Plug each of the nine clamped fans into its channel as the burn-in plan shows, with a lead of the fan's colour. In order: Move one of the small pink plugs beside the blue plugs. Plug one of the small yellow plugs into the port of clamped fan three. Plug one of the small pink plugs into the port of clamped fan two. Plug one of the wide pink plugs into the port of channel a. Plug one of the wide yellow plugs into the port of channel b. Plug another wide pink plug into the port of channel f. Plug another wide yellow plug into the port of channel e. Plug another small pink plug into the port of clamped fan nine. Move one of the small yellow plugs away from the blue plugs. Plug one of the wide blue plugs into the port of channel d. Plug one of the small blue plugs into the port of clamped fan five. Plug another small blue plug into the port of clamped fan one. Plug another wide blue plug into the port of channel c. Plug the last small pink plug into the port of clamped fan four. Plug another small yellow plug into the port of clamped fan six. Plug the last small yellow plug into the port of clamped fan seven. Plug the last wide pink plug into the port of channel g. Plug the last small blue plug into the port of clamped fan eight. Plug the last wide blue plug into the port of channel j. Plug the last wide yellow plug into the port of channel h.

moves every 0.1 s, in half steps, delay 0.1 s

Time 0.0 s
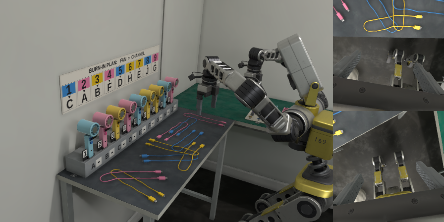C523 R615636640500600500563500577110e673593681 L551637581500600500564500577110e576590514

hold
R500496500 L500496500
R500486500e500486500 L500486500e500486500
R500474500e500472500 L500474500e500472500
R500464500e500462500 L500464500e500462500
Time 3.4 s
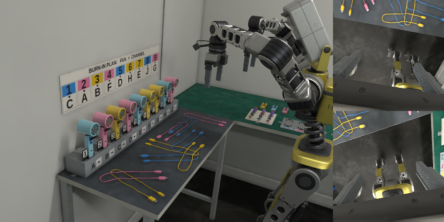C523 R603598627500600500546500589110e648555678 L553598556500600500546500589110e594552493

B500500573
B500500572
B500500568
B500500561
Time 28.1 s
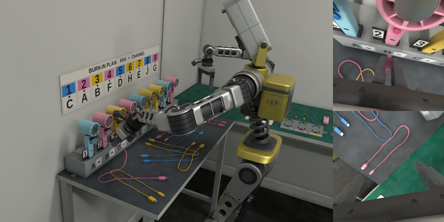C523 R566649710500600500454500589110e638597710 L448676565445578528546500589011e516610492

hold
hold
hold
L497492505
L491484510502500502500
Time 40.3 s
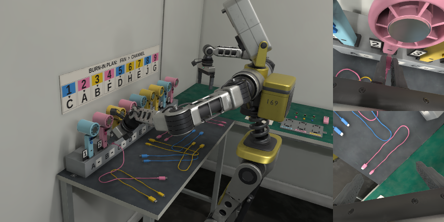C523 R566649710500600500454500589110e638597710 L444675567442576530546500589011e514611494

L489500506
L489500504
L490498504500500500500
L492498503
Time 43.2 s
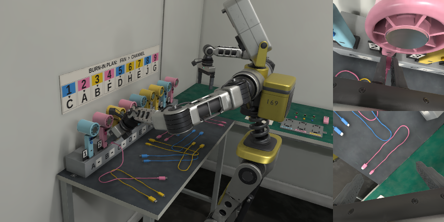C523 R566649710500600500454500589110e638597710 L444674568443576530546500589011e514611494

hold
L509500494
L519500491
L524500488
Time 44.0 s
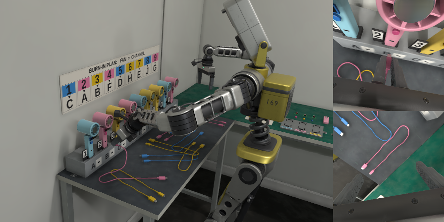C523 R566649710500600500454500589110e638597711 L452677563443577530546500589011e519610488

L526518487
L515510493
L506504497
hold
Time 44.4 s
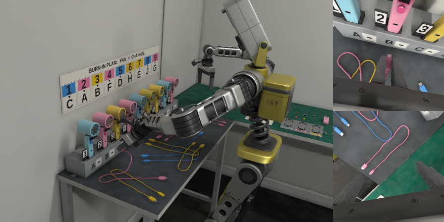C523 R566649710500600500454500589110e638597710 L457680561443576530546500589011e521609487

hold
L490490504
L479480510
L472474515
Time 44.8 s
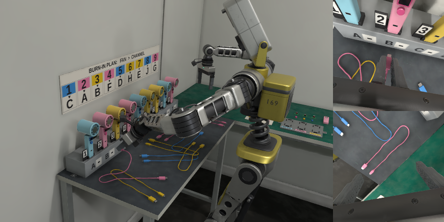C523 R566649710500600500454500589110e638597711 L455678561443577530546500589011e520609487

L469472518
L470482515
L476492512
L481498509
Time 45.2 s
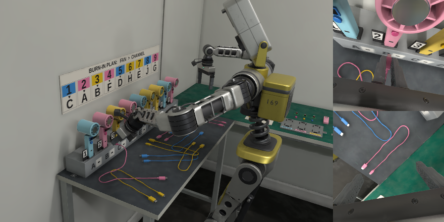C523 R566649710500600500454500589110e638597710 L449674565443577530546500589011e517610490

L487500506
L489500506
L489500506
L489500506
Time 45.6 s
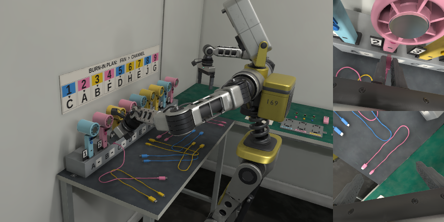C523 R566649710500600500454500589110e638597710 L446674566443577530546500589011e516611492

L489500506
L489500504
L491500506
L489500506
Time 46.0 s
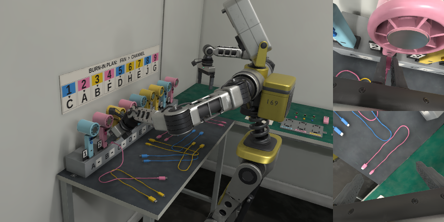C523 R566649710500600500454500589110e638597710 L443674568443577530546500589011e514611494

L489500504e491496510
L490500504
L489500504
hold
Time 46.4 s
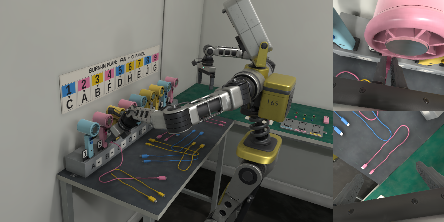C523 R566649710500600500454500589110e638597710 L443674568444577529546500589011e513611496

L490500504
L496500501
L502500498
L506500497
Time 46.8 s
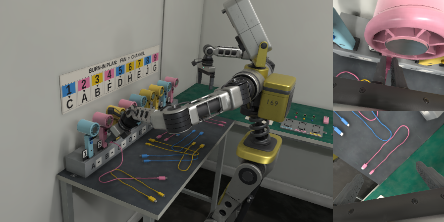C523 R566649710500600500454500589110e638597710 L443674568443577530546500589011e513611495

L508500497
hold
hold
hold
L494500503
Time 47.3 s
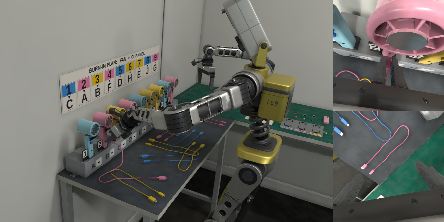C523 R566649710500600500454500589110e638597710 L444674568443577530546500589011e514611494

L489500506
L487500506
L485500507
L483500507
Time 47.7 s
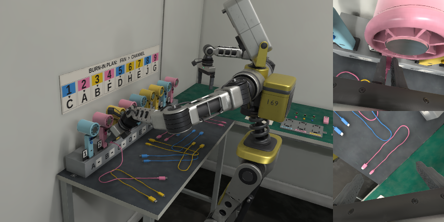C523 R566649710500600500454500589110e638597710 L443674568444577529546500589011e513611496

L481500509
L481500509501500504500
L483500507
L489500504
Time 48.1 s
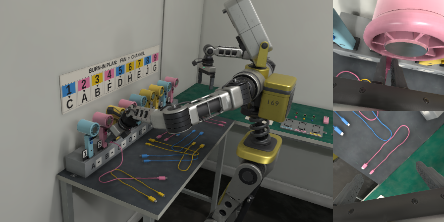C523 R566649710500600500454500589110e638597710 L443674568444578529546500589011e513611496

L496500501
L502500500
L506500497
hold
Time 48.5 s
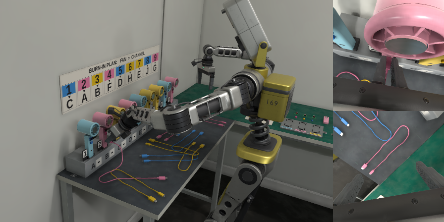C523 R566649710500600500454500589110e638597711 L443674568443577530546500589011e514611495

hold
hold
L509500494
L519500491
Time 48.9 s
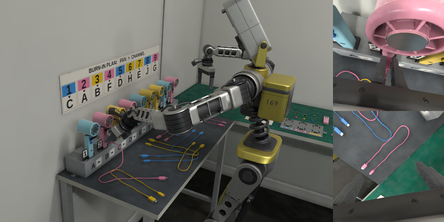C523 R566649710500600500454500589110e638597711 L444674568443577530546500589011e514611495

L524502488
L526506487
L534516484
L539524481
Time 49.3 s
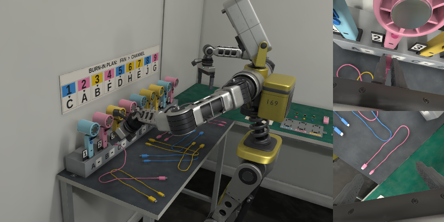C523 R566649710500600500454500589110e638597710 L450676564443577529546500589011e518610490

L535524482
L528518485
L515510493
hold
